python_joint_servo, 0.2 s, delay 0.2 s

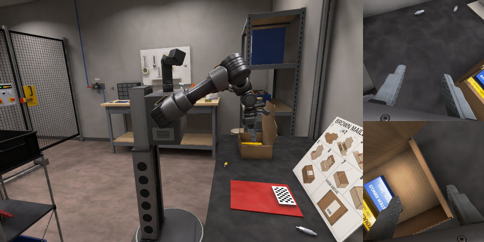R joints 123 8 -118 104 -64 17 22, 528 -92 117, 17 -5 -98, -32 -95 0, 67. L joints 107 49 -105 96 -36 9 -84, 673 224 164, 51 -57 -65, -75 -66 -1, 53. Torso joints 660. Base. Camera 281 -1149 476, -13 96 -24, 99 13 -5
right.servo_j([2.151, 0.138, -2.056, 1.811, -1.122, 0.299, 0.381])
right.gripper.move(0.067)
left.servo_j([1.862, 0.847, -1.834, 1.670, -0.627, 0.152, -1.462])
left.gripper.move(0.053)
torso.move(0.660)
base.move(0.000, 0.000, 0.000)

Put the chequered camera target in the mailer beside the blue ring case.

right.servo_j([2.162, 0.315, -2.119, 1.895, -1.170, 0.271, 0.523])
left.servo_j([1.861, 0.848, -1.834, 1.670, -0.626, 0.152, -1.463])
